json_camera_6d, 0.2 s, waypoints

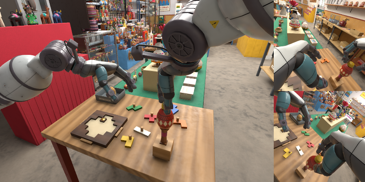R 92 38 454, 4 88 47, 6 -47 88, 39, tips 22 28 153, 34 87 154, 9 88 155. L -51 2 543, 61 79 -3, -55 40 -73, 78, tips 22 -8 154, 34 -107 155, 9 -107 155. Base. Camera 470, -4 -89 -46
{"right": {"position": [0.092, 0.038, 0.454], "rotation": [-0.997, 0.008, 0.075, 0.063, -0.467, 0.882], "gripper": 0.039, "thumb": [0.022, 0.028, 0.153], "index": [0.034, 0.087, 0.154], "middle": [0.009, 0.088, 0.155]}, "left": {"position": [-0.051, 0.002, 0.543], "rotation": [0.567, -0.462, -0.682, -0.553, 0.401, -0.731], "gripper": 0.078, "thumb": [0.022, -0.008, 0.154], "index": [0.034, -0.107, 0.155], "middle": [0.009, -0.107, 0.155]}, "base": [0.000, 0.000, 0.000]}

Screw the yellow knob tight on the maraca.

{"right": {"position": [0.091, 0.037, 0.454], "rotation": [-0.997, 0.007, 0.076, 0.064, -0.467, 0.882], "gripper": 0.035, "thumb": [0.022, 0.031, 0.153], "index": [0.034, 0.085, 0.154], "middle": [0.009, 0.085, 0.155]}, "left": {"position": [-0.052, 0.002, 0.544], "rotation": [0.567, -0.462, -0.682, -0.552, 0.401, -0.731], "gripper": 0.078, "thumb": [0.022, -0.008, 0.154], "index": [0.034, -0.107, 0.155], "middle": [0.009, -0.107, 0.155]}, "base": [0.000, 0.000, 0.000]}
